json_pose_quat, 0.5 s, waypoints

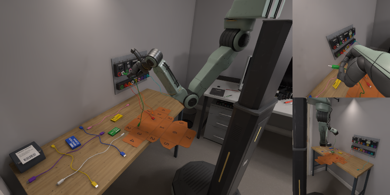R 427 488 398, 51 51 -69, 71 -71 0, 0, tips 23 50 128, 25 63 132, 8 54 75, -14 52 67. Base. Camera -364 879 689, 74 -50 -45, -56 -83 0
{"arm": {"position": [0.427, 0.488, 0.398], "rotation": [0.152, -0.851, -0.350, -0.362], "gripper": 0.000, "thumb": [0.023, 0.050, 0.128], "index": [0.025, 0.063, 0.132], "middle": [0.008, 0.054, 0.075], "ring": [-0.014, 0.052, 0.067]}, "base": [0.000, 0.000, 0.000]}

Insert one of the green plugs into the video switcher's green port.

{"arm": {"position": [0.495, 0.457, 0.336], "rotation": [0.108, -0.895, -0.306, -0.307], "thumb": [0.025, 0.068, 0.117], "index": [0.029, 0.044, 0.118], "middle": [0.008, 0.055, 0.075], "ring": [-0.014, 0.053, 0.067]}}
